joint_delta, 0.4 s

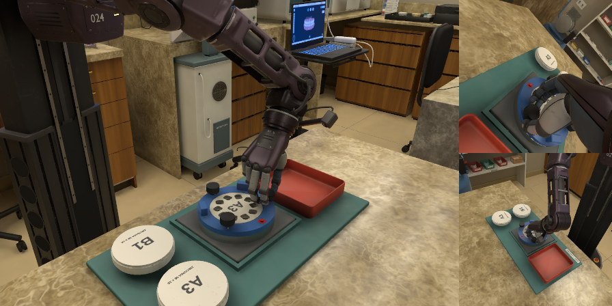R joints 86 3 -138 52 100 -82 151, 549 -140 65, 0 1 -100, -23 -97 -1, 28, tips 13 19 104, 20 59 105, 5 59 105, -8 33 55, -18 32 50. Torso joints 786. Base. Camera 699 -678 427, -34 82 -45, 92 39 0

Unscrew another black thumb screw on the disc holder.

R500500500500500500500481t501517496i499489498m500490497r500500500l500501500 B500500500
